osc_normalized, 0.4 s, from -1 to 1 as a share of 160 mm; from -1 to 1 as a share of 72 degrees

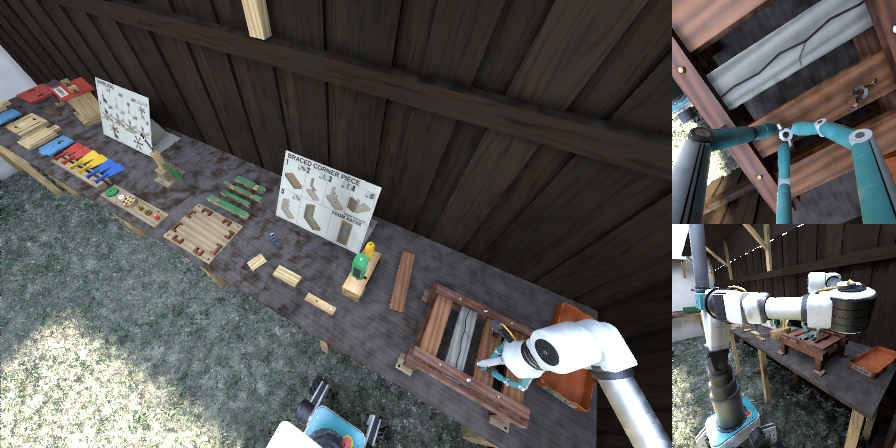R 454 -289 148, 0 0 -100, 51 -86 0, 20, tips 0 -15 198, 14 9 199, -14 8 199. Base. Camera 158 26 988, 49 29 -82, 50 -87 -1

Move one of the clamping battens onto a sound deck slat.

[-0.122, 0.083, 0.150, 0.000, 0.000, 0.000, 0.44, 0.000, -0.085, 0.007, 0.065, 0.038, 0.000, -0.072, 0.040, 0.000, 0.000, 0.000, 0.000]
